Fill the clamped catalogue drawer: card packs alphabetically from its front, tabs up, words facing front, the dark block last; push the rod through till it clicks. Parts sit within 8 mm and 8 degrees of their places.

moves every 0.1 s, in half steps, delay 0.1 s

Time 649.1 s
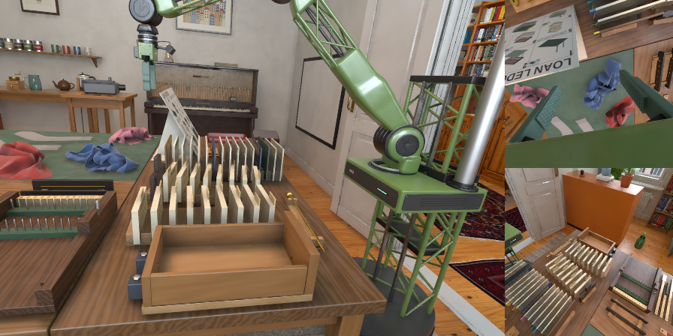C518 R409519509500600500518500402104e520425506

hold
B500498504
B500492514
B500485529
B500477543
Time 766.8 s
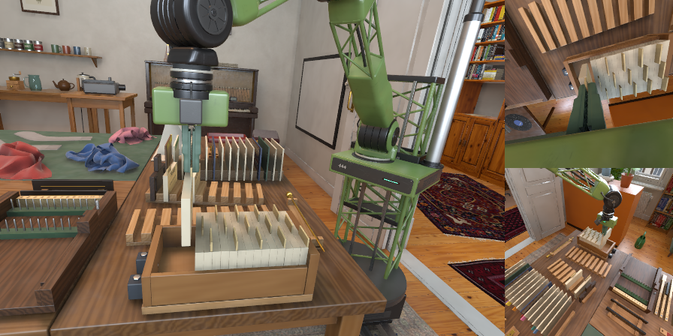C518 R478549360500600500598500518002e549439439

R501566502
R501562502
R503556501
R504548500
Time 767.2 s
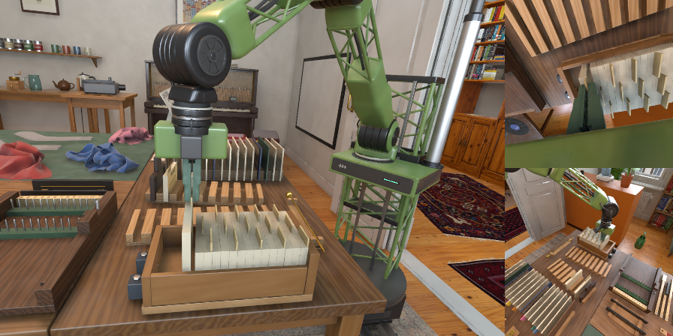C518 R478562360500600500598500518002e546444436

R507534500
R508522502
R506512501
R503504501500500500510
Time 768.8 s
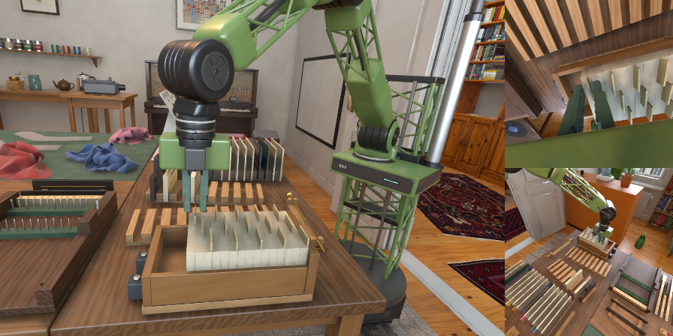C518 R479563363500600500598500517016e546443437

R457500594500504500500
R455506595500504500500
R454506596500506500500
R454506596500506500500
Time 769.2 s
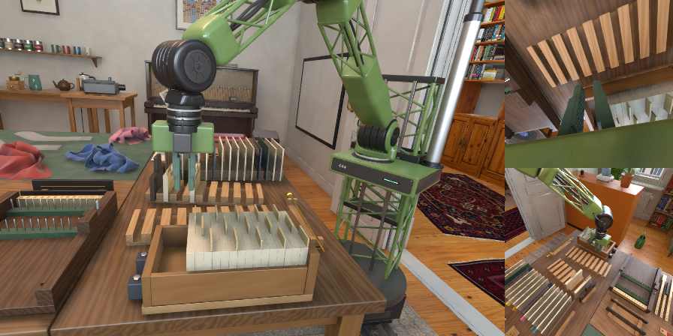C518 R468563385500600500599500514016e539436452

R454506596500504500500
R454504596500504500500
R454504596500506500500
R455506595502506499500
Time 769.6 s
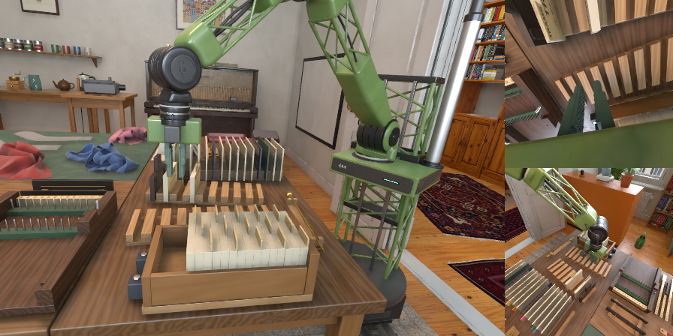C518 R458564406500600499600500510016e533433464

R459506586
R469506564501502502500
R481502542501502502500
R491500520
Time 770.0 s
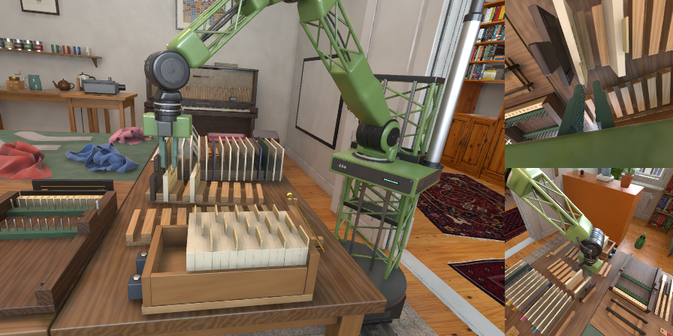C518 R450565422500600500600500507016e529432471

hold
hold
hold
R500500500
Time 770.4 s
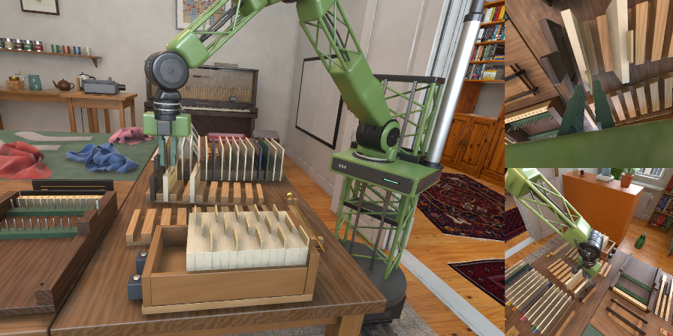C518 R449565424500600500600500507016e528432472

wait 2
R500514500500502500500
R498528501
R498530501
R500520500
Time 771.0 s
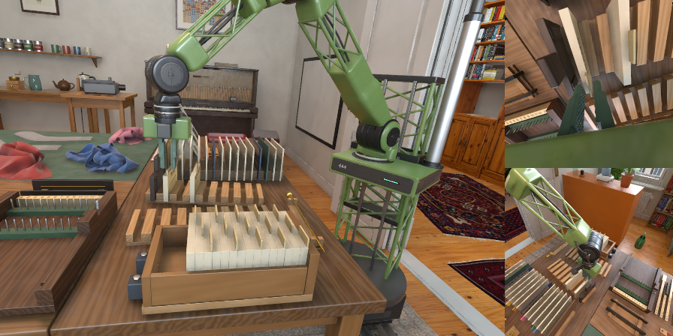C518 R449569424500600500600500506016e527434471

R502510499
hold
hold
R500500500500500500484
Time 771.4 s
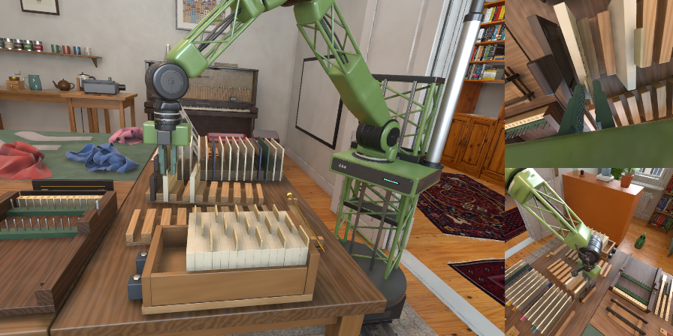C518 R449571424500600500600500506016e526435471

hold
hold
hold
hold
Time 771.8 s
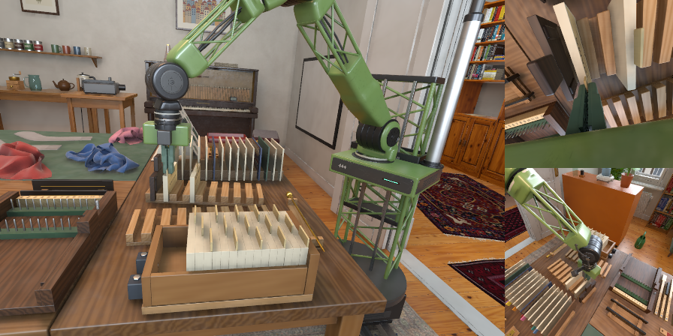C518 R449571424500600500600500506002e526435471

hold
R500496500
R500484500
R500466500
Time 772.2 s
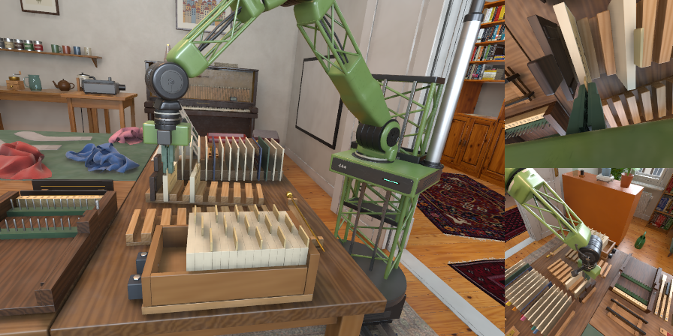C518 R449570424500600500600500506002e527434471

R500436500
R501414497
R508408479
R517420452500498500500
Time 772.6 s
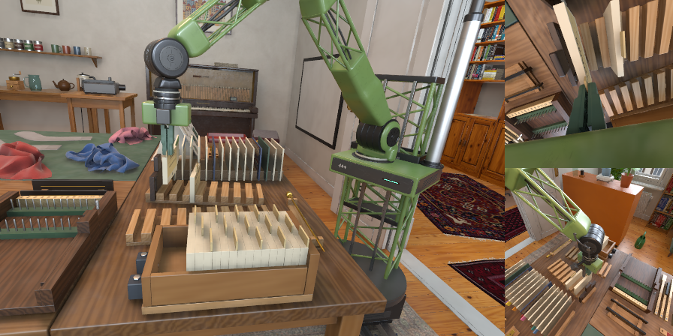C518 R450553423500600500600500506002e533428474

R527448425500496500500
R531474408500496500500
R533492400500496500500
R533496397500496500500
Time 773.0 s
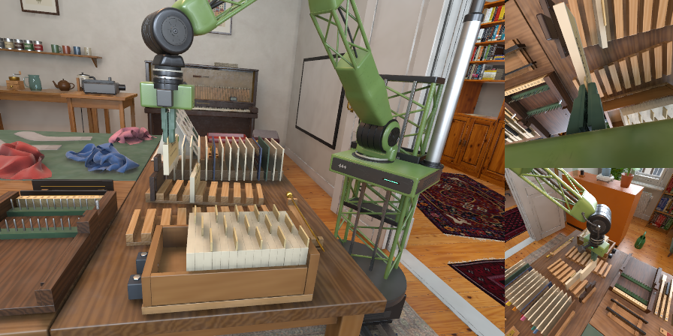C518 R456546404500600500600500509002e538428465

R536494398500496500500
R534496399500496500500
R535496401499496498500
R534494399499496498500
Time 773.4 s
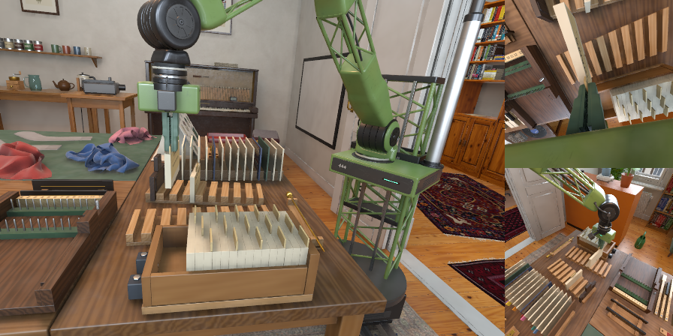C518 R464545382500600500599500512002e542433452

R534496399500496500500
R534496399498496501500
R534494399498496501500
R534496399500496500500
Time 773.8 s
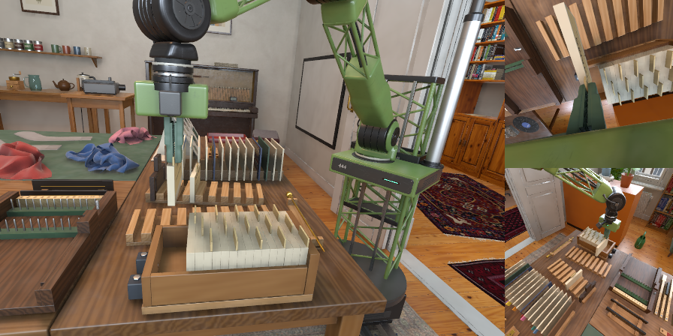C518 R470544363500600500599500514002e544439443

R535496404500496500500
R532496410500496500500
R524496432
R515498456498498501500
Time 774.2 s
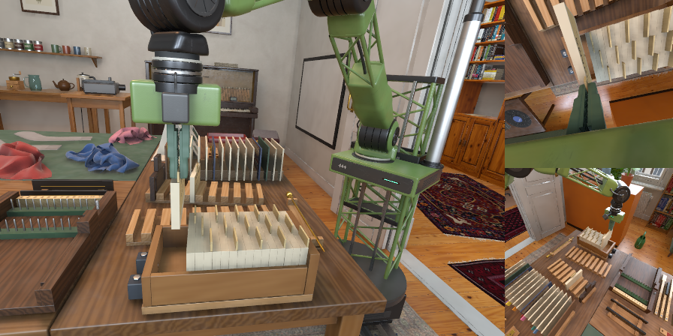C518 R477543343500600501598500517002e548448430

R507498481
hold
hold
hold
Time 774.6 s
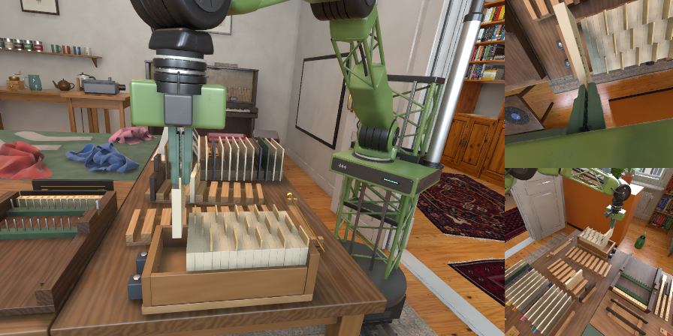C518 R479543339500600500598500518002e549451427

R500500500
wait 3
R500512500
R500528500
R499548498
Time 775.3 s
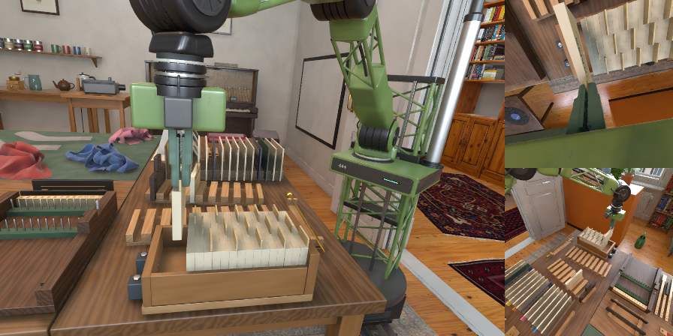C518 R479546339500600500598500518002e548452426

R499560498
R502566499
R503564501
R503556501
